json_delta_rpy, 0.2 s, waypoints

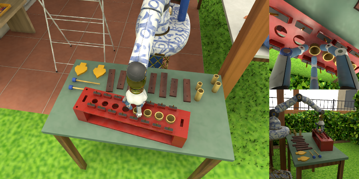R 626 -45 143, 1 1 -100, 13 99 1, 38, tips 0 -27 146, 24 14 146, -24 14 147. Base. Camera 1091 16 901, -60 -9 -79, -15 99 0

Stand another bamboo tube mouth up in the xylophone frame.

{"arm": {"position": {"x": -1.1, "y": 2.9, "z": 18.3}, "grip": 0.33, "thumb": {"thumb_x": 0.0, "thumb_y": -4.5, "thumb_z": 0.0}, "index": {"index_x": 3.9, "index_y": 2.2, "index_z": -0.1}, "middle": {"middle_x": -4.1, "middle_y": 2.2, "middle_z": -0.1}}}
